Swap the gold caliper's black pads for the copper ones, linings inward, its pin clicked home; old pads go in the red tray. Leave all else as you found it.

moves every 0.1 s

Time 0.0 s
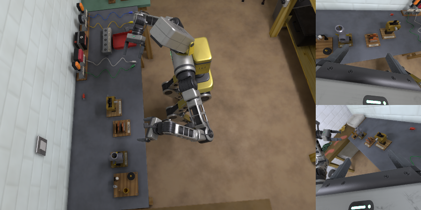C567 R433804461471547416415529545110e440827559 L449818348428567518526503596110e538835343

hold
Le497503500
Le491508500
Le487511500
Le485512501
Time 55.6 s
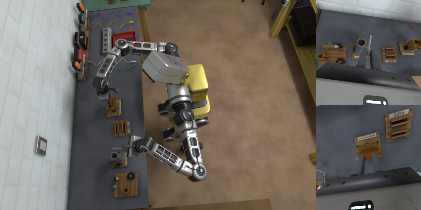C567 R394838406500600500507500400021e419795473 L422826324427568507510500600013e522813289

R501514500
R500516501
R500516500
R500514500
R500508500
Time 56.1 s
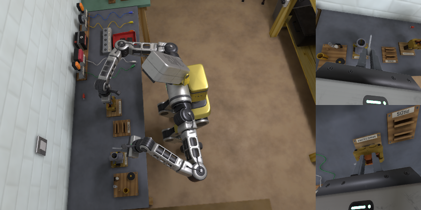C567 R395846406500600499507499400021e418800474 L422826324427568507510500600013e522813289

hold
hold
R500502500500500500515
hold
hold
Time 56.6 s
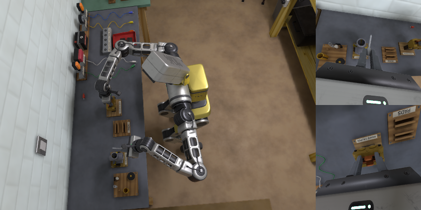C567 R395847406500600499507499400036e418800474 L422826324427568507510500600013e522813289

hold
R500495500 L499501504
R500487500 L496502510
R500477505 L491505521500499501500
R501469513 L487508532500498501500
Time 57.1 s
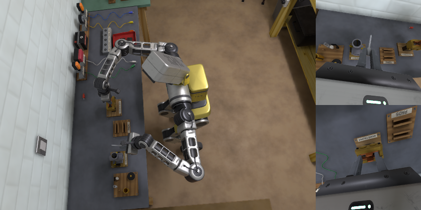C567 R395840407500600499507499400036e419798474 L419828330427568506508500600013e519811288

R501470527 L484509540500498501500
R501480541 L483510544500498501500
R501490550 L483511546500498501500
R501493552 L483511547501497501500
R501493552e514498544 L485511547501497501500
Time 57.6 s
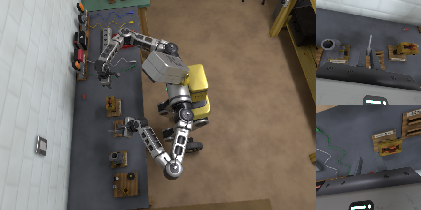C567 R396831431499600499507499400036e422795493 L410834354425567503504500600013e493800290

R502494552e519491543 L488512547500498501500
R502494550e520493540 L493513547500498501500
R501494546e519499535 L498513548500497501500
R501496538 L502514548500497501500
R501497527 L506515547500497501500e450496545
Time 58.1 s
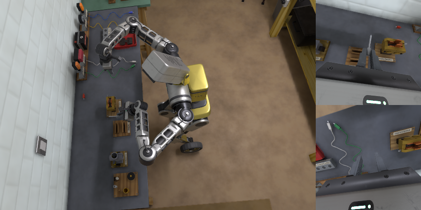C567 R397829455500600499507499400036e433793514 L409841380424565499499501600013e462795307

R501498515 L511515546501497501500e455498549
R500499506 L514515546501497500500e459501553
L514515544500498500500
L512514541500498500500
L506511532500498500500
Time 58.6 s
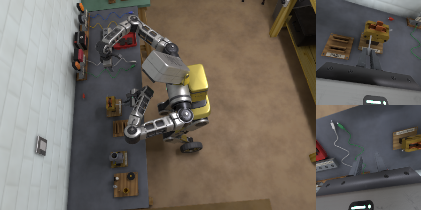C567 R397828457500600499507499400036e435794516 L416849403424565495494500600013e441796336

L498506520
L495503509
hold
L499500500
hold
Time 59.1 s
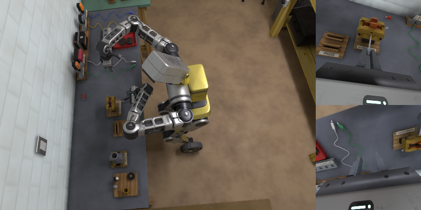C567 R397828457500600499507499400036e434794516 L414850407424565495493500600013e439798342

hold
L495500500
L490500500
L488500499
L487500499
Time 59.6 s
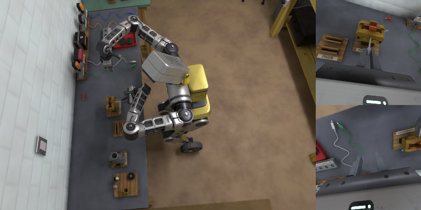C567 R397828457500600499507499400036e434794516 L410850407424565495493500600013e439798341

L486500498
L485500498e502498497
L484500498e502496498
L482499499e501499498
L482499498
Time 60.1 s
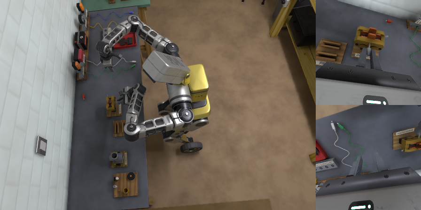C567 R397828457500600499507499400036e435794516 L403850406425566495493501600013e440797339

L482500498
L487500499
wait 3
L494500500
L493500500
L495500500
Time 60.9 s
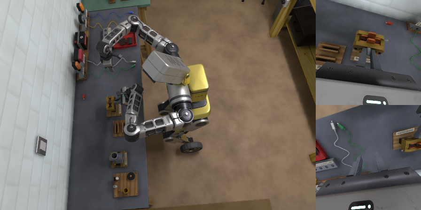C567 R397828457500600499507499400036e434794516 L400850406425565494493501600013e440798339

L497500500500500501521
L498500500
hold
hold
L500500499500500500505
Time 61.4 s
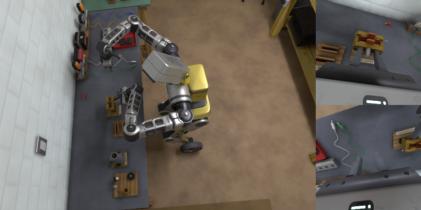C567 R397828457500600499507499400036e434794516 L400850406424565495493500600033e440798339

L505496500
L511491501500500500510
L519484502
L525480502500500501509
L528478503
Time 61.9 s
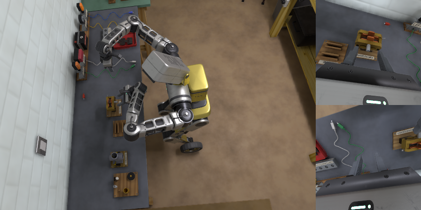C567 R397828457500600499507499400036e434794516 L407844407424564495493500600057e440794339

L526479503500500500503e503483507
L519484502e503485505
L512490501e501493503
L506496500
hold
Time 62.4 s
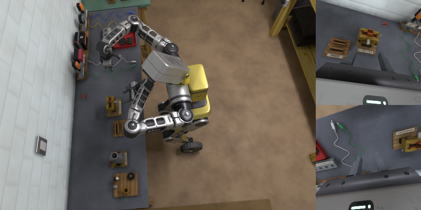C567 R397828457500600499507499400036e434794516 L417837407424564495493500600060e441789341

L500500500
hold
hold
hold
hold
